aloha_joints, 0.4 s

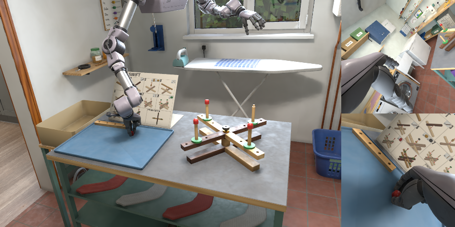R joints -17 34 62 67 -81 -149, 90 -476 23, 0 0 -100, -48 88 0, 17, tips 15 31 125, 22 63 126, 5 63 125, -11 40 66, -27 37 59. L joints -32 61 139 13 -36 27, 419 318 436, 42 2 -91, -80 47 -36, 96, tips 15 12 123, 26 -105 124, 5 -106 125, -16 -106 122, -40 -102 103. Torso joints 730. Base. Camera 1068 -1347 691, -57 71 -41, 80 60 -7
[-0.556, 1.062, 2.421, 0.220, -0.622, 0.479, 1.00, 0.015, 0.012, 0.123, 0.026, -0.105, 0.124, 0.005, -0.106, 0.125, -0.016, -0.106, 0.122, -0.040, -0.102, 0.103, -0.301, 0.593, 1.079, 1.177, -1.411, -2.600, 0.18, 0.015, 0.031, 0.125, 0.022, 0.063, 0.126, 0.005, 0.063, 0.125, -0.011, 0.040, 0.066, -0.027, 0.037, 0.059, 0.730, 0.000, 0.000, 0.000]

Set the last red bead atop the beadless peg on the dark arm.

[-0.553, 1.055, 2.423, 0.226, -0.627, 0.469, 1.00, 0.015, 0.012, 0.123, 0.026, -0.105, 0.124, 0.005, -0.106, 0.125, -0.016, -0.106, 0.122, -0.040, -0.102, 0.103, -0.342, 0.617, 1.147, 1.202, -1.415, -2.563, 0.00, 0.016, 0.045, 0.120, 0.021, 0.056, 0.124, 0.005, 0.056, 0.122, -0.011, 0.040, 0.061, -0.027, 0.037, 0.056, 0.730, 0.000, 0.000, 0.000]
